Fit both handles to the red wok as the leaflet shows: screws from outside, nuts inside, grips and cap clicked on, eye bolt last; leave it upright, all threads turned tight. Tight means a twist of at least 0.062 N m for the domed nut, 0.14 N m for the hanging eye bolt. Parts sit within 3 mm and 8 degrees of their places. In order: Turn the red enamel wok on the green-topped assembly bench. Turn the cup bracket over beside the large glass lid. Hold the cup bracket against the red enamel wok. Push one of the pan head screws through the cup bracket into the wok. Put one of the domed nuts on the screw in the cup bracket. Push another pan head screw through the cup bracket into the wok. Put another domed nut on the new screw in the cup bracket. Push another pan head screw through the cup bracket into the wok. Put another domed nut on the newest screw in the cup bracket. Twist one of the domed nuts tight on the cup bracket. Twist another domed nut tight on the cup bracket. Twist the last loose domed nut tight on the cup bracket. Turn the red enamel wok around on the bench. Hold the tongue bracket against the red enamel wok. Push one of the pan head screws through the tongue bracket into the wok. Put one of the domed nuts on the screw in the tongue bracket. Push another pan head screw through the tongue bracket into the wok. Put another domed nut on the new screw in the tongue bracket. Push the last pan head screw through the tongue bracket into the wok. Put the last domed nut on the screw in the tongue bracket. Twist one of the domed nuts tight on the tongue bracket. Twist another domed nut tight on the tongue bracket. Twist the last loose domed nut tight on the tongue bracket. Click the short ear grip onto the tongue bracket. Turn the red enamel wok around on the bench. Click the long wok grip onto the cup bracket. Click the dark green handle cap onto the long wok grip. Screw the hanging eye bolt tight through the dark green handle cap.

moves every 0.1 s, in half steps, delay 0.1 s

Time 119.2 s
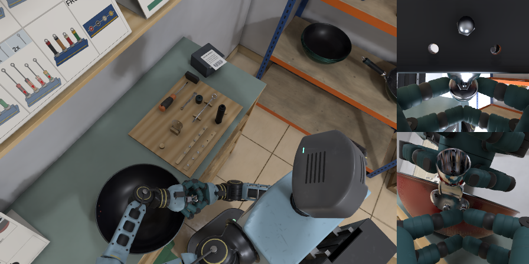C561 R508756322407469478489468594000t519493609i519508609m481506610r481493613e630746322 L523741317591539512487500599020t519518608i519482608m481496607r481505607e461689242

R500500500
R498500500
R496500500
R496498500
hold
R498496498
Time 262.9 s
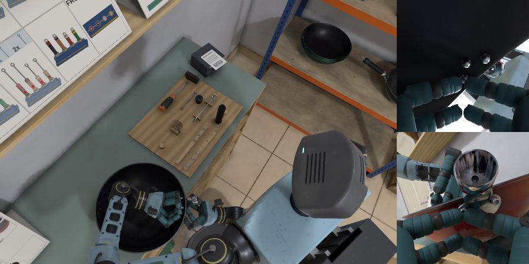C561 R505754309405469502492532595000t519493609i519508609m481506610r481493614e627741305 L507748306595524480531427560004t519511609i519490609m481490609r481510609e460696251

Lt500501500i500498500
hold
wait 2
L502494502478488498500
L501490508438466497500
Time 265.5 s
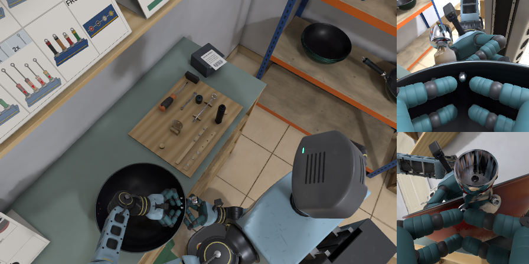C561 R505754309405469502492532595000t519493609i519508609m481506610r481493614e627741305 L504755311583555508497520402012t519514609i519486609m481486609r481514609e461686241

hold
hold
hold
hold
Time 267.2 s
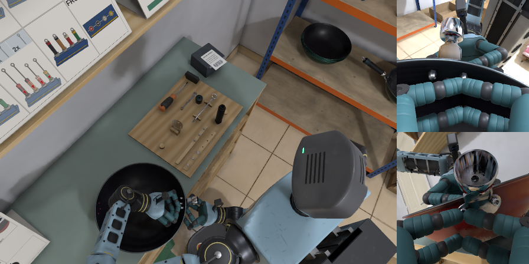C561 R505754309405469502492532595000t519493609i519508609m481506610r481493614e627741305 L504755310582557498507487401000t519504605i519495607m481496606r481505606e460686244

L504500506544518498500i500521476m500520477
L505500506546518498500t500487489i500520479m500519479r500481480
L505500506548520500500i500520478r500481479
L505500506548520500500t500490491i500518482m500517483r500483483
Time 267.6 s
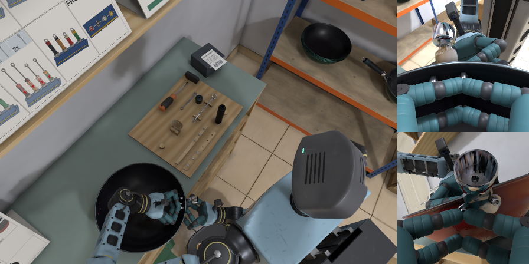C561 R505754309405469502492531595000t519493609i519508609m481506610r481493614e627741305 L504755311583555504497512401000t519504606i519495607m481496607r481505606e461687243

L505498506546520500500t500492493i500514486m500513487r500487487
L505498506546520500500t500495496i500510491m500509491r500491491
L505498506546520502500t500498498i500506495m500505495r500495495
L505496506548518504500t500502500i500501498m500500498r500500498
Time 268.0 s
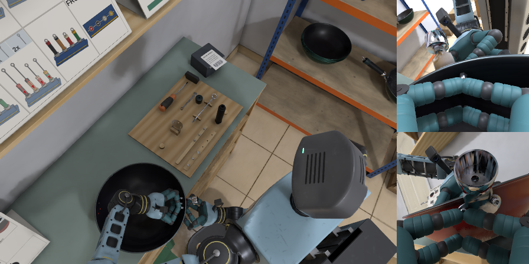C561 R505754309405469502492531595000t519493609i519508609m481506610r481493614e628741305 L504755313584553509486537408000t519505606i519495607m481495607r481505607e461687242

L505496506548518506500t500504502i500497501m500496501r500504501
L505494506548518506500i500497501
L505494506548518504500
L505494506548516504500t500499499i500501499m500501499r500499499
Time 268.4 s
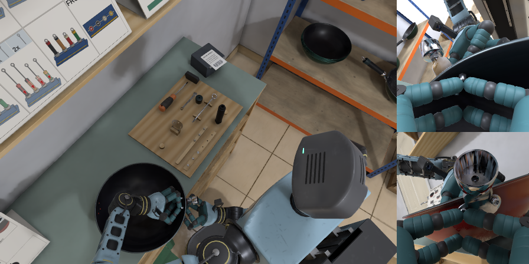C561 R505754309405469502492531595000t519493609i519508609m481506610r481493614e627741305 L505754314584552514476559423000t519509608i519492607m481492607r481509607e462687240

L504494506548516504500t500497499i500503499m500503499r500497499
L504492504548516504500t500499501i500501502m500501502r500499502
L504492504548516504500t500499502i500496502m500501502r500499502
L504492502548516504500t500503501m500502502r500498502
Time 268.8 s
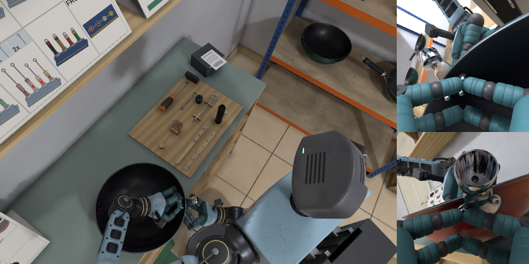C561 R505754309405469502492532595000t519493609i519508609m481506610r481493614e627741305 L505753315585550520468576444000t519508608i519493608m481493608r481508608e462687238

L506492502548516504500t500499498i500503497m500503497r500497497
L506492502546518502500t500499498i500505497m500502497r500498497
L506492502546518502500t500497499m500503497r500498497
L504492502546520502500i500503499
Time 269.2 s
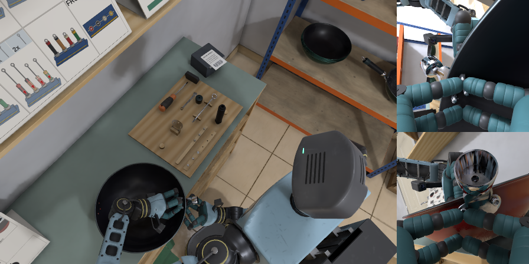C561 R505754309405469502492532595000t519493609i519508609m481506610r481493614e627741305 L506752315586545524463587469000t519508607i519493607m481494608r481507607e463687237

L506492500544518502500m500502499r500498499
L506494500532514501500
Li500503499
hold
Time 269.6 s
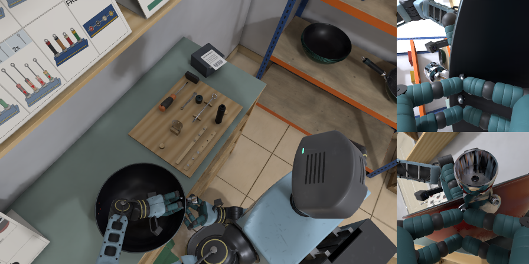C561 R505754309405469502492532595000t519493609i519508609m481506610r481493614e627741305 L506751316588540525460592492000t519507608i519493607m481494608r481507607e463688237

hold
hold
L504498500516506501500
L506494500530512500500
L506492500542516501500
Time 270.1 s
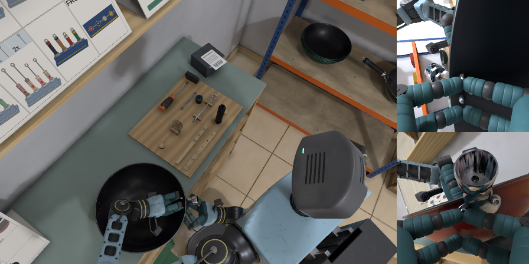C561 R505754309405469502492532595000t519493609i519508609m481506610r481493614e628741305 L506750316588540525460592494000t519507608i519493608m481494608r481507607e463688237

L506492498548518500500e498500506
L506492498550520500500
L506492498550520500500
L506492498548520502500
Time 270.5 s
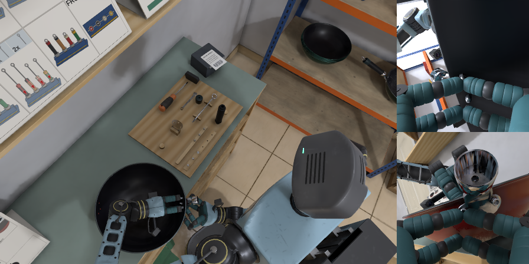C561 R505754309405469502492532595000t519493609i519508609m481506610r481493614e627741305 L506749315591533526461589522000t519507608i519494608m481494608r481507607e463688238

L506492496548520502500
L506492496548522502500
L506494495548522502500
L506494495548524502500
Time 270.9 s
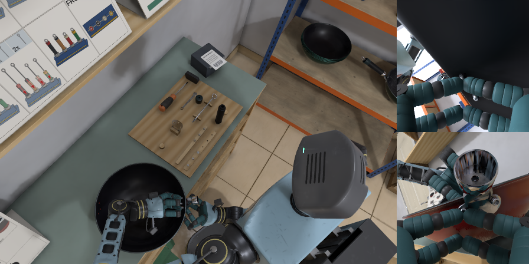C561 R505754309405469502492532595000t519493609i519508609m481506610r481493614e627741305 L507748315593527523464579549000t519507608i519494608m481494608r481507607e462689240

L508494495548524502500
L508494495548524502500
L506494495546522502500
L506496496532516503500
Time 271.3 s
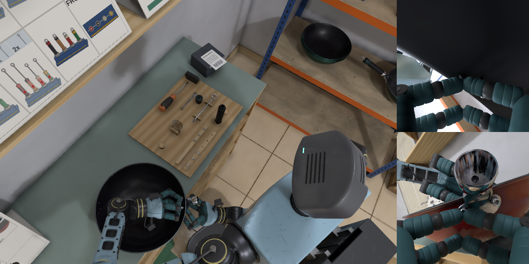C561 R505754309405469502492532595000t519493609i519508609m481506610r481493614e627741305 L508747314596523517472562573000t519507608i519494608m481494608r481507607e462691242

L506496498518510501500
L504498498
hold
hold
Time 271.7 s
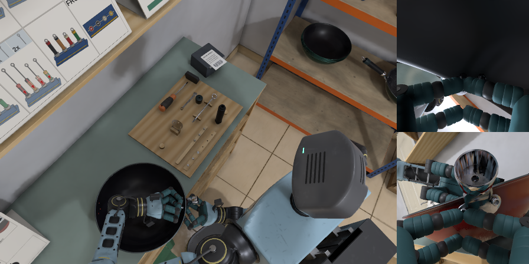C561 R505754309405469502492532595000t519493609i519508609m481506610r481493614e627741305 L508746313597522513477551583000t519507608i519494608m481494608r481507607e461692243

hold
Li500501499m500501499r500499499
Lt500500499i500499500m500501500r500501500
Lt500502500i500498500m500498500r500502500
Lt500506500i500494500m500493500r500505500
Lt500506501i500494501m500493501r500505501
Li500495501r500505501
Li500497501m500497501r500503501
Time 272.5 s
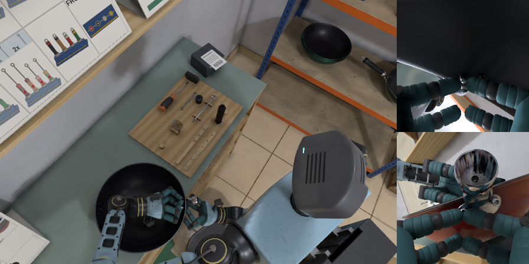C561 R505754309405469502492532595000t519493609i519508609m481506610r481493614e627741305 L508746313597521513477551583004t519511608i519490608m481490608r481510608e461692243

hold
hold
hold
L500502502480484498500
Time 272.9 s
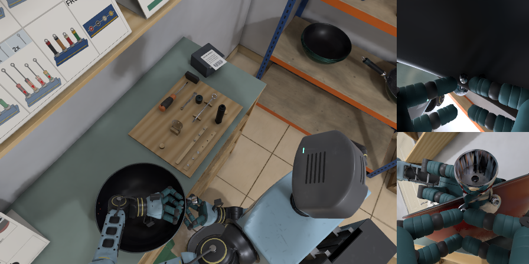C561 R505754309405469502492532595000t519493609i519508609m481506610r481493614e627741305 L508746313597521513477551583011t519514609i519487609m481486609r481513609e461692243

L493504507442458495500
L491508509406438494500
L489512509384434493500
L491514507376438492500
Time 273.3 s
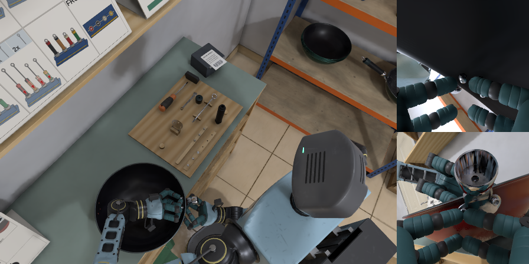C561 R505754309405469502492532595000t519493609i519508609m481506610r481493614e627741305 L507747314594524524466569564011t519514609i519486609m481486609r481514609e462690239

L494516505374444492500
L494518502374446492500
L494518498372450492500
L495518494371452487500
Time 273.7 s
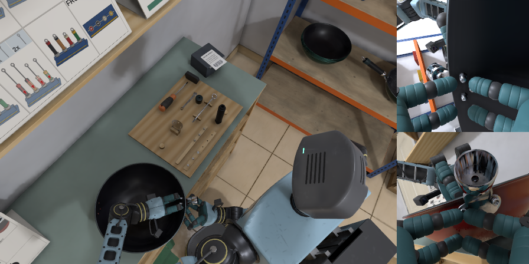C561 R505754309405469502492531595000t519493609i519508609m481506610r481493614e627741305 L505750316586540531460591493011t519514609i519486609m481486609r481514609e464687235

L497518490369456483500
L499516488369454481500e485504535
L501514484371452484500e487502531
L503508482372448490500e490498525
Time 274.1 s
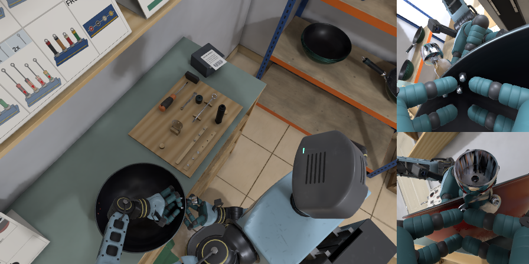C561 R505754309405469502492532595000t519493609i519508609m481506610r481493614e627741305 L504753314584552519478563426011t519514609i519486609m481486609r481514609e463687238

L504506478372446498500e490492521
L506502480392454501500e492494519
L503500488430470502500
hold
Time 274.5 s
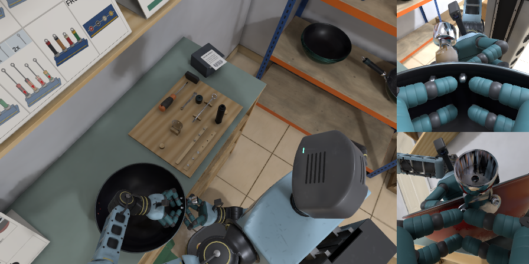C561 R505754309405469502492532595000t519493609i519508609m481506610r481493614e627741305 L504755311583556506502508400011t519514609i519486609m481486609r481514609e461686242

hold
hold
hold
L502500498498504500500t500495500i500505500m500505500r500495500
L504500498496508500500
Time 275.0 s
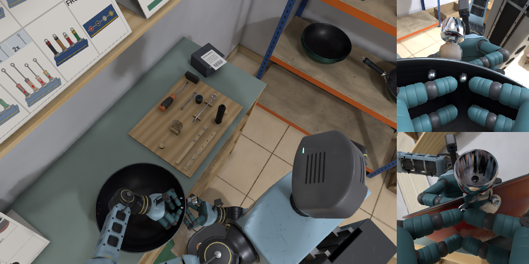C561 R505754309405469502492532595000t519493609i519508609m481506610r481493614e627741305 L504755310582557502512486402011t519514609i519486609m481486609r481514609e461686242

Lt500495500i500505500m500505500
Lt500495500i500505500m500505500r500495500
L502498500t500495500i500505500m500505500r500495500
Li500499500
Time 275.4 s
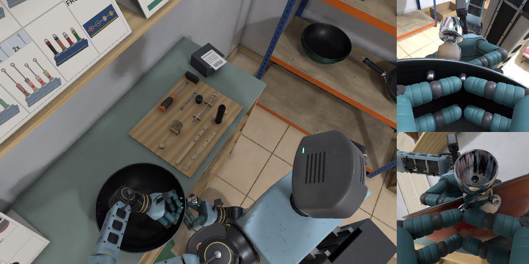C561 R505754309405469502492532595000t519493609i519508609m481506610r481493614e627741305 L504755310582557498508484402000t519508609i519491609m481492609r481509609e460686244

Lt500498498i500504497m500503498r500498498
Lt500497497i500506496m500504497r500496497
Li500507496
L504500500502502500500t500496498i500507496m500505497r500495497
L504500502512506501500t500496497i500507496m500505496
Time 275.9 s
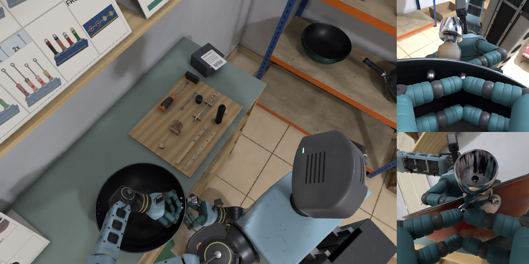C561 R505754309405469502492532595000t519493609i519508609m481506610r481493614e627741305 L504755310582557498508484402000t519507609i519492609m481494609r481506609e460686244

L504500504526512500500t500495497i500508495m500506496r500495496
L504500506536516499500t500495496m500506495r500494495
L505500506542518497500t500494496i500509494m500507495
L505500506544518498500i500510493r500493495
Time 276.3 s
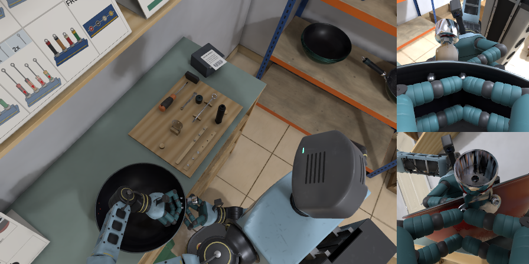C561 R505754309405469502492532595000t519493609i519508609m481506610r481493614e627741305 L504755310583556500502498400000t519506609i519492609m481494609r481506608e460687244

L505500506544518498500t500494495m500508494
L505500506544518500500i500510493r500492494
L505498506544518500500t500493495i500511492m500509493
L505498506544518502500i500512491r500491493
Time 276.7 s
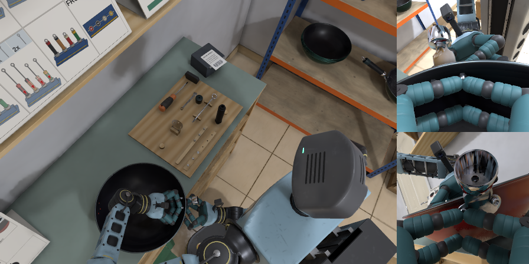C561 R505754309405469502492531595000t519493609i519508609m481506610r481493614e627741305 L504755311584555505493519402000t519506609i519492609m481495608r481506608e461687243

L505498506542518501500
L506498504530514502500t500492494i500513489m500510492r500490492
hold
Lt500492494i500514488m500511491r500489491
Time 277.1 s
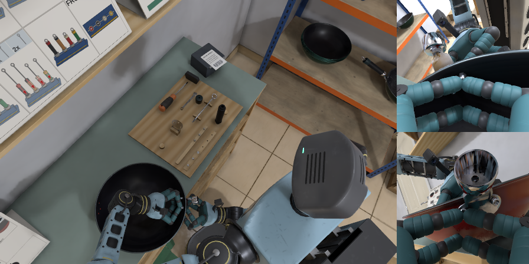C561 R505754309405469502492531595000t519493609i519508609m481506610r481493614e628741305 L505755313584553509483541411000t519506609i519492610m481495608r481505608e461687242

L506500500502500500500
Lt500491494i500515487m500512490
Li500516486m500512489r500488490
L506500500506502500500
L506498502518506503500t500490493i500517485m500513489r500487489
